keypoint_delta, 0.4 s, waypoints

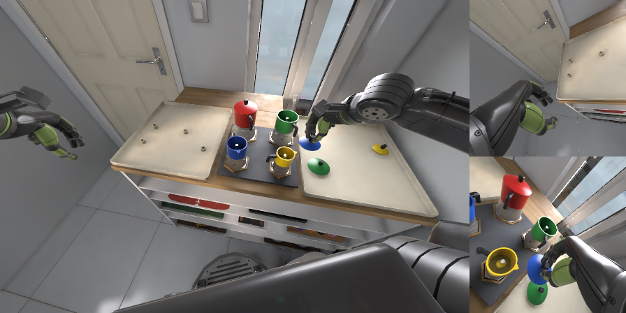R 252 350 370, 1 100 0, -9 1 100, 8, tips 15 34 124, 24 58 125, 6 57 126, -10 43 56, -22 42 51. L -413 297 271, 1 100 1, 36 1 -93, 31, tips 16 -24 124, 23 -69 125, 6 -70 125, -10 -40 66, -21 -39 59. Base. Camera 501, 0 77 64, 100 0 0

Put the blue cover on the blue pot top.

R402479503501500508497500490t500508498i499495498m500496498r499500500l500500500 L500500500498500504502500496t500500500i500500500m500500500r500500500l500500500 B500500500
